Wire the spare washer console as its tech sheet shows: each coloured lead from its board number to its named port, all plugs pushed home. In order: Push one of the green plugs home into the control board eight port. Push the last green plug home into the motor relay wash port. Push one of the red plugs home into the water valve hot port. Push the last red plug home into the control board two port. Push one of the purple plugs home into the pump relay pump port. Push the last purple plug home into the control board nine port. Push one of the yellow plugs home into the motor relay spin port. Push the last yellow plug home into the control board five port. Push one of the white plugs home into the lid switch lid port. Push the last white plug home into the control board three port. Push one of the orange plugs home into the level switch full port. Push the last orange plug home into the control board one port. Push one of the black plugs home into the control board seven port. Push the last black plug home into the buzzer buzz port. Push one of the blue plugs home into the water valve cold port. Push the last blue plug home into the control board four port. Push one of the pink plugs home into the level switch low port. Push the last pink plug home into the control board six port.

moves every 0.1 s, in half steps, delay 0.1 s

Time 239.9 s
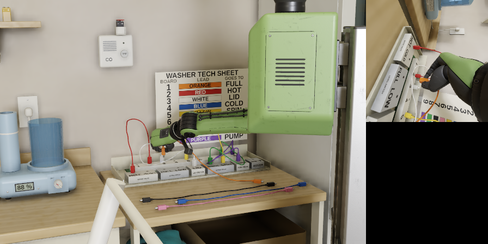C511 R479614686499558582400495502002t515534624i516559626m506544566r490542559e568568617

R504526497501490503500
R501510498500496500500
hold
R501500498500500500500
hold
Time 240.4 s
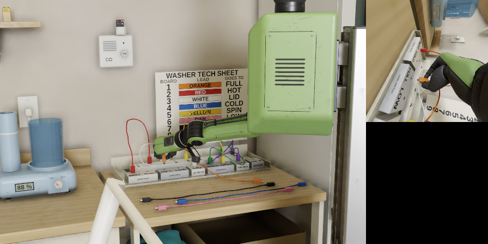C511 R479618686493557582400494495002t515534624i516559626m506544566r490542559e569569617

hold
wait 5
R501506498499496502500t501504499i500495498m500500501
R503514499498494504500
R503520499
R500520500500498500500
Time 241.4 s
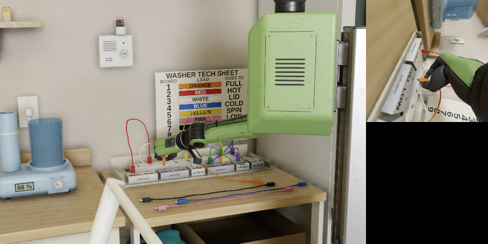C511 R479621686490558581401493493002t516534624i516559625m507544567r490542559e569570616

R498514499
R498510499500498500500
R500508500
R502508501
R502506501
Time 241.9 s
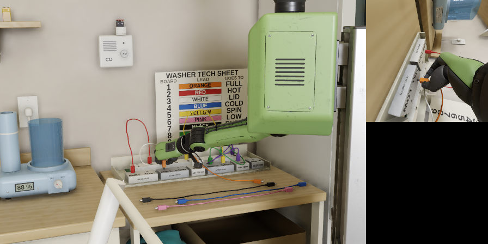C511 R479624686489557581401493492001t515534624i516559625m507544567r490542559e568572615

Ri501495499
Rt501506498i501493498m500501499r500500499
Rt501507498i501492498m500501498
Rt501508498i501491497m500501497r500501498
Rt502509498i502490497r500501498
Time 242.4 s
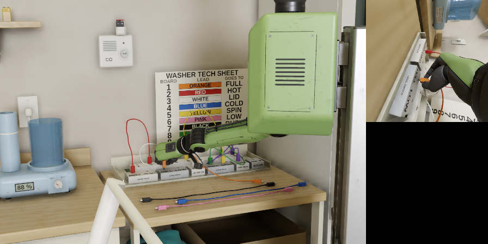C511 R479624685489557581401492492001t515535624i516558625m507545565r490542558e568572615

Rt502510497i502489496m500500498
Rr500500499
Rt502513496i502486495
R501506503t504523490i504476489m500500501
R503510504t505532484i506469483
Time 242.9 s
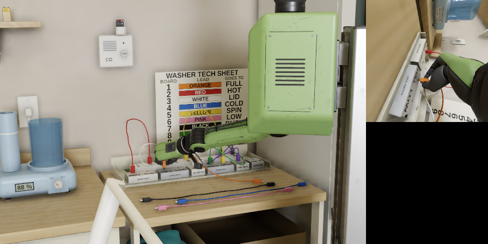C511 R479624686489557581401492492001t515535624i516558625m507545563r490543557e568572615

R504512505i506469483m500500499
R507514504i506467482m500500499
hold
Rt507530486i507468483r500500499
hold
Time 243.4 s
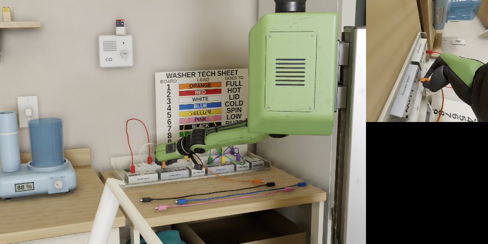C511 R479625686488557581401492491000t514537623i516558625m507545563r490543556e567572614

hold
R508516507
R510520508
R510522508
R511522508
R511522504499500497500
